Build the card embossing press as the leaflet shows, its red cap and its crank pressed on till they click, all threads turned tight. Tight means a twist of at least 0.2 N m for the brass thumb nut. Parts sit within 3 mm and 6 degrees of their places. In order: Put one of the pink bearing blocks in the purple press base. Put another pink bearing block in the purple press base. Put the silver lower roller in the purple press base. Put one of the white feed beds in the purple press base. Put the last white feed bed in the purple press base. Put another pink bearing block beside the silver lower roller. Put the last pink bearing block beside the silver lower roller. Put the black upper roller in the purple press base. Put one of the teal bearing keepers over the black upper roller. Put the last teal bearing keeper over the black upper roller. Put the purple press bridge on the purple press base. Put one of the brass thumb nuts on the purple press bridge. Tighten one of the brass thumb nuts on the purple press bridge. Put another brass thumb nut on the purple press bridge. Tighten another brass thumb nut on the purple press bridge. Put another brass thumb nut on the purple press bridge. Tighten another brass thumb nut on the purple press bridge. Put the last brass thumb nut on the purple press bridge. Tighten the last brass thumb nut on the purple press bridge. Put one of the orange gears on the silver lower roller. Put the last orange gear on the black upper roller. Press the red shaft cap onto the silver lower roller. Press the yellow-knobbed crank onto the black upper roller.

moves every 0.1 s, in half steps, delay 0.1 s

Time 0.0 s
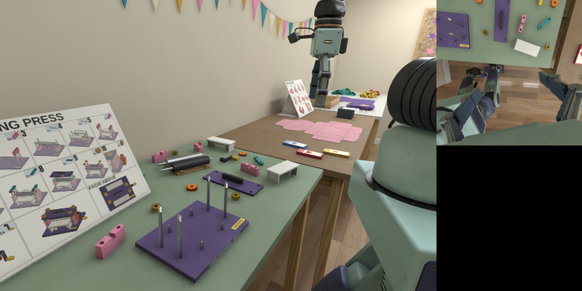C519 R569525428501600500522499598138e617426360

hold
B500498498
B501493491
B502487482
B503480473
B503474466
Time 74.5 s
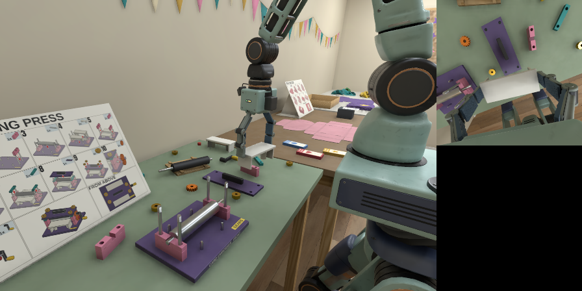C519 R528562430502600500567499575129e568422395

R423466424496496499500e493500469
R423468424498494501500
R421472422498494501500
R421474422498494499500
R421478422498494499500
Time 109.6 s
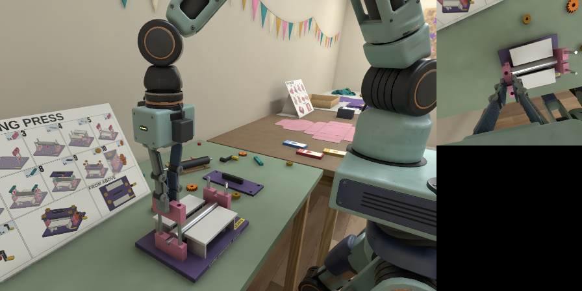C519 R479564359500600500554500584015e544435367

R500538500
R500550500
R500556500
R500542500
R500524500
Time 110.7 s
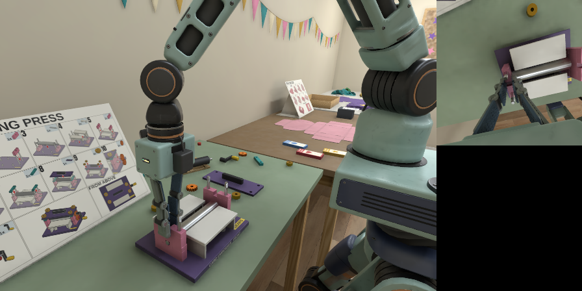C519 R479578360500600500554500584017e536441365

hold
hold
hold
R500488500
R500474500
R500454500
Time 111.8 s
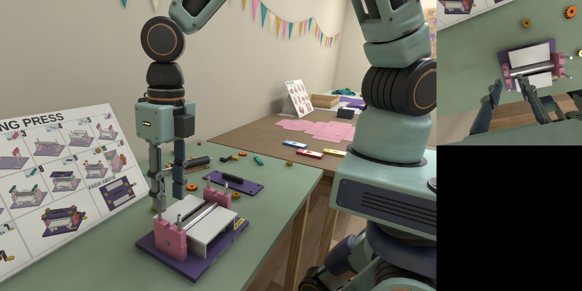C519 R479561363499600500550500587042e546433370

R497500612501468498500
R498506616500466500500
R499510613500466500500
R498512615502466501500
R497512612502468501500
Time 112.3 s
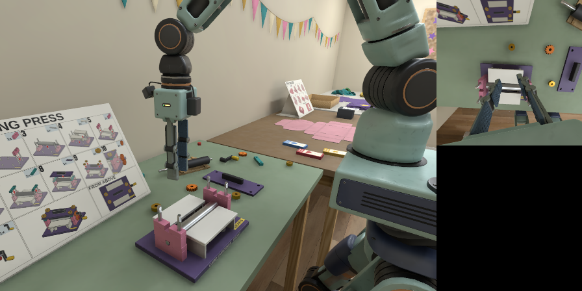C519 R479560392500600499522500598042e545432383

R497512612502468501500
R497514612502468501500
R499514613502466501500
R499516613502466501500
R498518610502468501500
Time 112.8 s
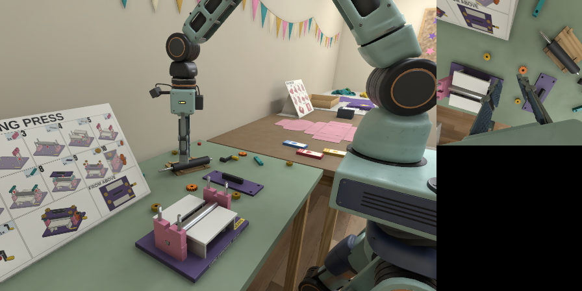C519 R478563423500600500491500600042e541436398

R499520613500468500500
R500522611499466502500
R499524613501466502500
R497526606502468501500
R499532594502472501500
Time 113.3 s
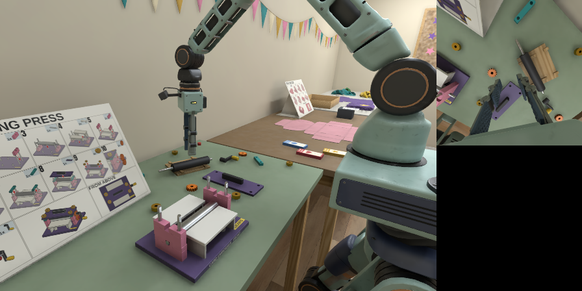C519 R479569453500600499461501592042e538445416

R498534575501476502500
R499528552501482502500
R499518531502490501500
R500510513502496501500
hold
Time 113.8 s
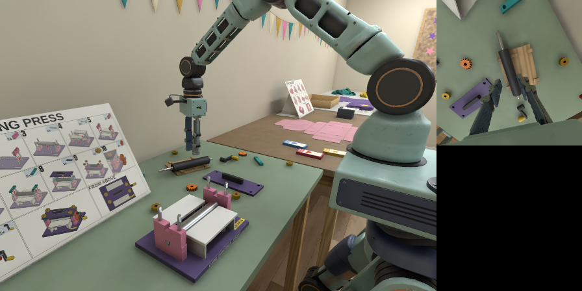C519 R478577471500600499444501583042e536455429

hold
R498498499
R498500499
R498504499500498500500
R496510499
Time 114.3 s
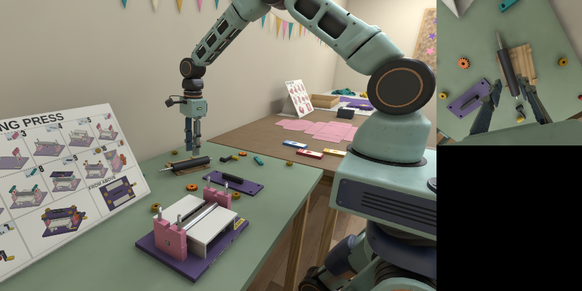C519 R478577471500600500443500582042e536456429

R494514500500496500500
R494520498500496500500
R496532499
R498544499500498500500
R498544499
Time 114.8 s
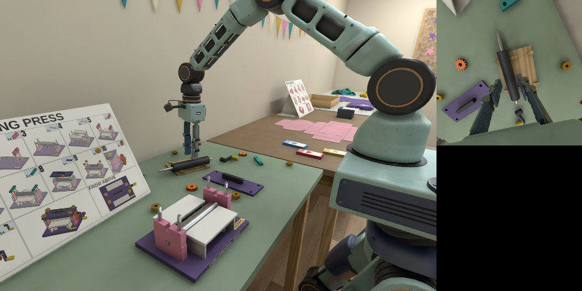C519 R477583471500600500441500581042e534460431

R500534500500500500460
R500518500502500501460
R499508502502500501460
R500500500500500500467
hold
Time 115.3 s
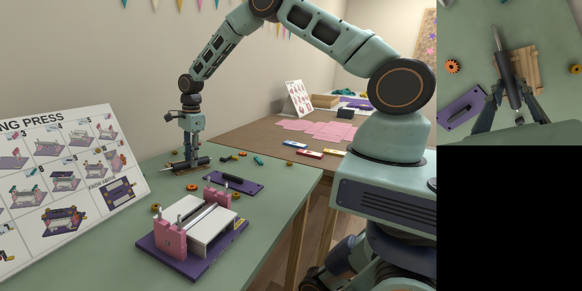C519 R477589471500600500440500580031e532463431

hold
hold
hold
R500478500
R500456500
R500442500
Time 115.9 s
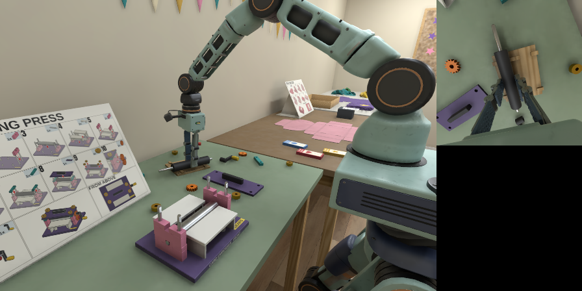C519 R477588471500600500440500580031e533462431

R501446498500508500500
R500464500500542500500
R500486500500578500500
R500498500498596499500e478502470
R498498499498598499500
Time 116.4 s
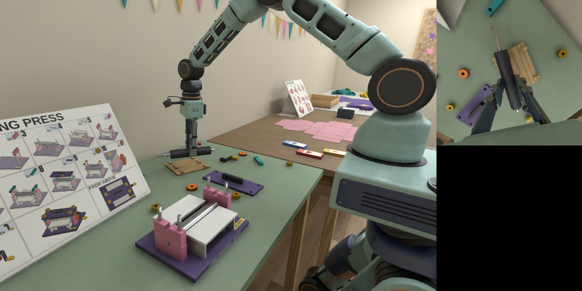C519 R477578471500600500468500595031e534456427

R498498499500598500500
R501498498500594500500
R502492492500564500500
R503486484500530500500
R504480468500520500500
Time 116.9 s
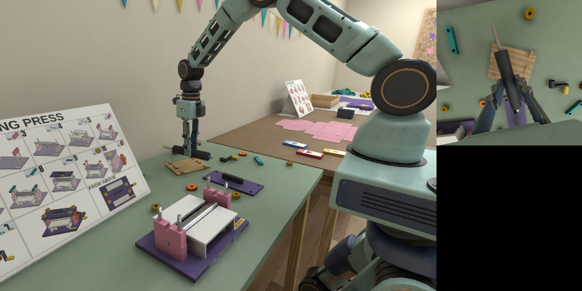C519 R477578471500600500547500588031e529457420

R506478452500524500500
R509474438501530498500
R510472428499536498500
R509472423498538499500
R511474424500538500500
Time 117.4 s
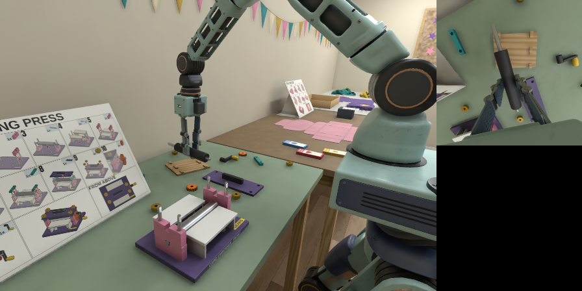C519 R479572455500600500571500570031e532447406

R511476422500538500500
R509476421500538500500
R509476423500536500500
R509476421500538500500
R509474421500538500500
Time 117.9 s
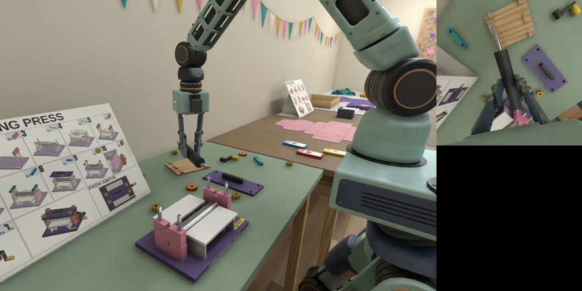C519 R481566436499600501590500544031e536440394

R509474421500538500500
R508474425501538498500
R508474425501538498500
R511478422500538500500e526484449
R514482421498538499500
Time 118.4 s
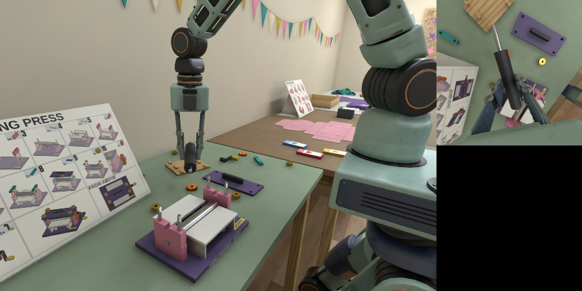C519 R483560415500600503600500509031e543434380

R513488422498538499500
R515492423498538499500
R516496421498538499500
R518502420498538499500
R518510422498538499500
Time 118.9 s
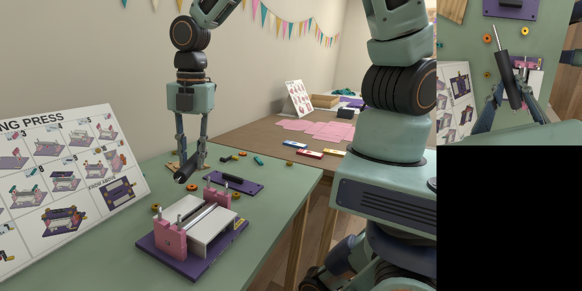C519 R487557392501600502595500470031e551430367

R518516428496536499500
R513526450498528501500
R507536471498520501500
R502532488
R501522498
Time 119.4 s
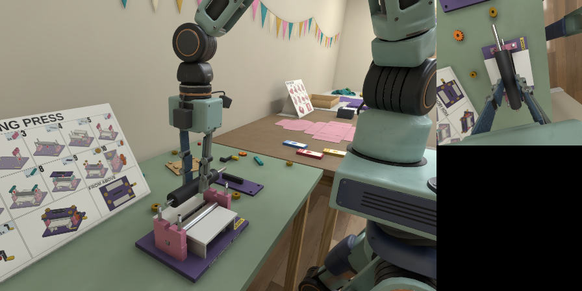C519 R490563378500600500585500447031e551432361

R502510501500500500500
hold
hold
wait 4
R501500498
R501504498
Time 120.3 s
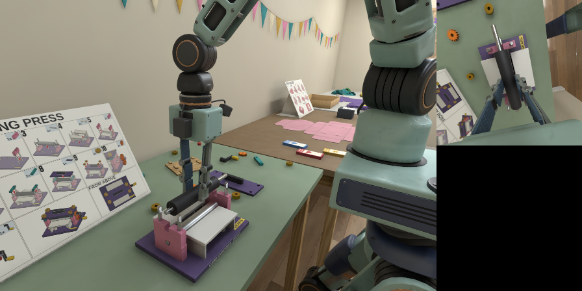C519 R490567378500600500584500446031e549433361

R502510499
R502516501
R500524500
R500530500
R500530500
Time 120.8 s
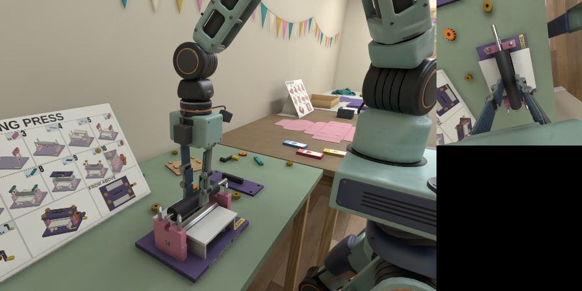C519 R490571377500600500584500446031e546435360

R500524500
R500512500
hold
hold
R500504500500500500510
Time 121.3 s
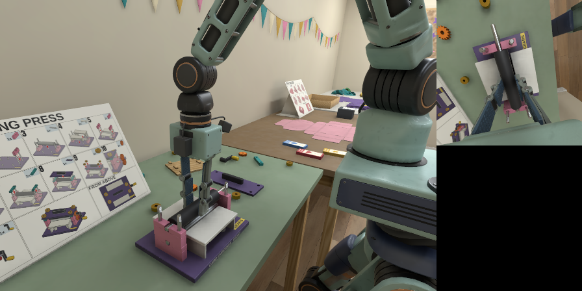C519 R490576377500600500584500446031e543437359

R500504500500500500509
hold
hold
hold
hold
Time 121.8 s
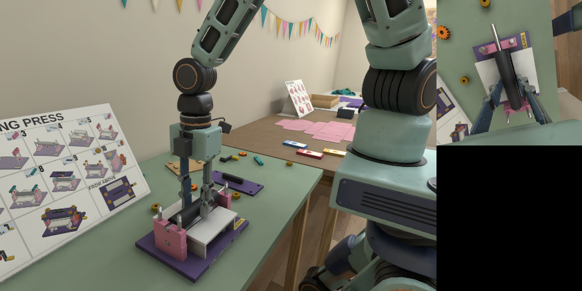C519 R490577377500600500584500446040e543438359

R500488500
R500472500
R500450500
R503436505500502500540
R516438530500506500540
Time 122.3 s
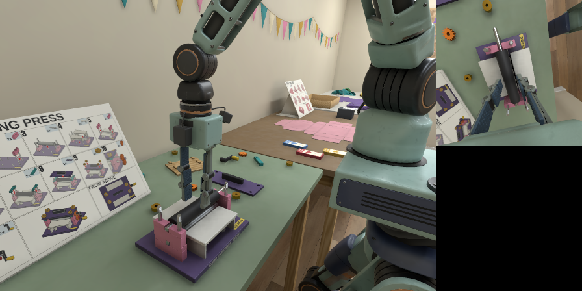C519 R491567378500600500584500446042e549433361

R530452559500512500540
R541472584500516500540
R546490596501518498530
R548498604501520498500e507492531
R548502604501520498500
